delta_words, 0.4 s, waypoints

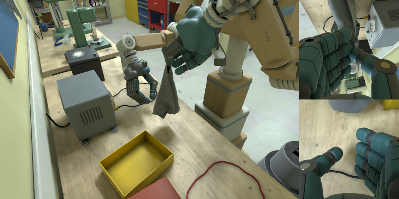R -42 527 676, 33 82 -47, -82 0 -57, 25, tips 0 -27 181, 43 24 184, 14 24 184, -14 24 184, -43 24 184. L 67 263 538, -44 78 44, -83 -18 -52, 0, tips 0 13 181, 43 -6 184, 14 -6 184, -14 -6 184, -43 -6 184. Camera 1514, -3 63 78, 100 6 0

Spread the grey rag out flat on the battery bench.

R right 0t500500500i500500500m500500500r500500500l500500500 L left 13 down 4 near 13 tipaway 4 ccw 25t500490496i500505498m500505498r500505498l500505498
